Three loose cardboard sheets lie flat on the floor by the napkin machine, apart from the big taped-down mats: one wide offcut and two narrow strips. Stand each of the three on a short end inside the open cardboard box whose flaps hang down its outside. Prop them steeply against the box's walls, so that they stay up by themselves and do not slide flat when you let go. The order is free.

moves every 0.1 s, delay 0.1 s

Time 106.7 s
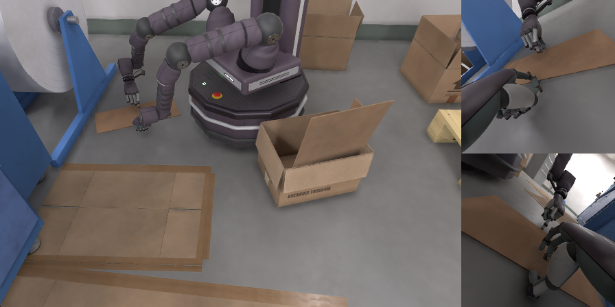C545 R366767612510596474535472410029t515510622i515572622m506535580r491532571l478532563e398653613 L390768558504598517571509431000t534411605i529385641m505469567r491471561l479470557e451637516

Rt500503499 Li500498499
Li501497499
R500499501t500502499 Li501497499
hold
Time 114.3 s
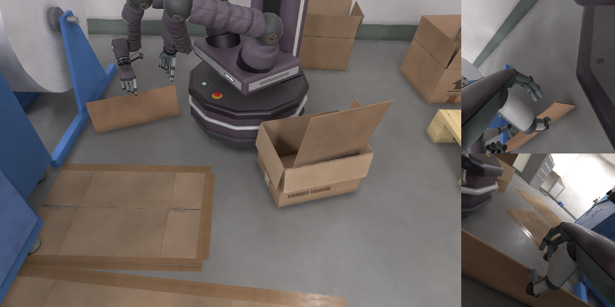C545 R380722576510596474535472410026t515512621i515572622m506535580r491532571l478532563e409605577 L423710601488596476534482408044t515487640i523428640m506428640r491468570l478468563e455595517

Rt501498500
hold
hold
hold
hold
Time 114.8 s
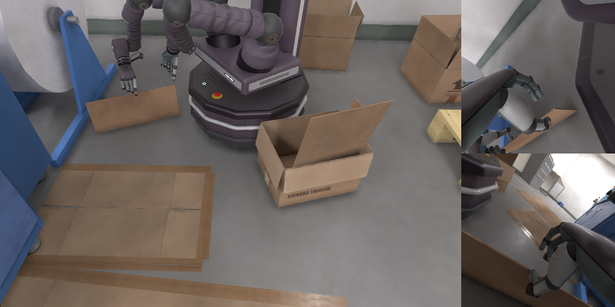C545 R380722576510596474535472410027t515512622i515572622m506535580r491532571l478532563e409605577 L423710602487596477535483408044t515487640i523428640m506428640r491468570l478468563e454597517

L498503495503500501500t500497500i500501500m500501500
L496507490507500503500t501486498i500506499m500506498r500499497l500500498
L493517486508500503500t500495499i500502500m500502499r500500499l500500499
L492525486508500503500t501486497i499507498m500508498r500500498l500500498
L492533489t499505501i500500501m500500501r500500502l500500501
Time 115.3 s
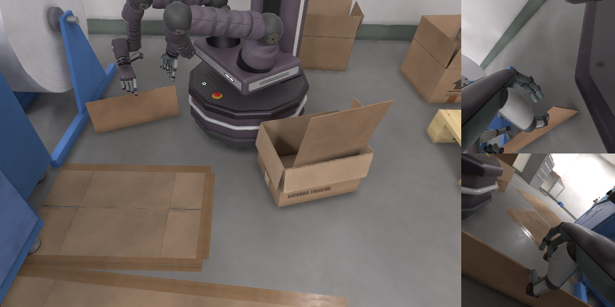C545 R380722576510596474535472410027t515511622i515572622m506535580r491532571l478532563e409605577 L422713599485597483536490407032t516479639i523432640m506432639r491468569l478468562e455607507

L493536491
L494534494
L495530495
L497523496
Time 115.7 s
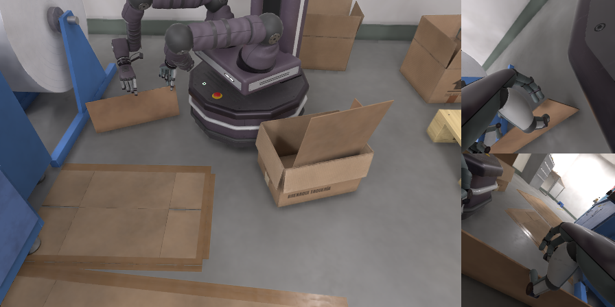C545 R380722576510596474535472410027t515511622i515572622m506535580r491532571l478532563e409605577 L419724597484598486536493407035t515482640i523433641m506433640r491467570l478468563e455617504

Rt501499500 L498516498
L499508499
hold
hold
